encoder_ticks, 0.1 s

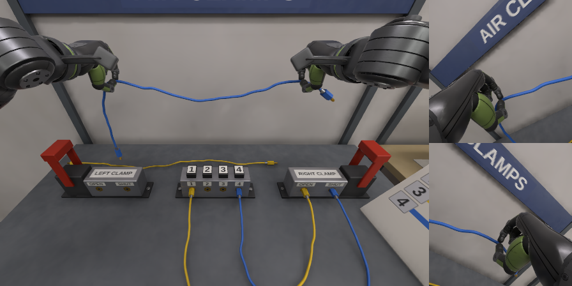R joints 135 53 -111 115 52 -61 75, 560 -213 376, 58 -1 -82, 82 -1 58, 0, tips 18 35 107, 20 50 108, 7 45 63, -10 43 56, -22 42 51. L joints 92 55 -58 115 46 -79 53, 558 240 376, 57 0 -82, -82 0 -57, 0, tips 17 -36 106, 19 -51 108, 7 -45 63, -10 -43 56, -22 -42 51. Torso joints 369. Base. Head 0 37. Camera 109 0 532, 79 0 -61, 0 -100 0
3584,2655,780,3357,2642,1350,2907,0,18,35,107,20,50,108,7,45,63,-10,43,56,-22,42,51,3098,2679,1392,3353,2572,1154,2648,0,17,-36,106,19,-51,108,7,-45,63,-10,-43,56,-22,-42,51,369,0,0,2048,2047,2472

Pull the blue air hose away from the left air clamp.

3584,2655,780,3357,2642,1350,2907,0,19,46,101,21,41,101,7,45,63,-10,43,56,-21,42,51,3098,2679,1392,3353,2572,1153,2647,0,18,-46,101,22,-41,102,7,-44,63,-10,-42,56,-21,-41,52,369,0,0,2048,2047,2472
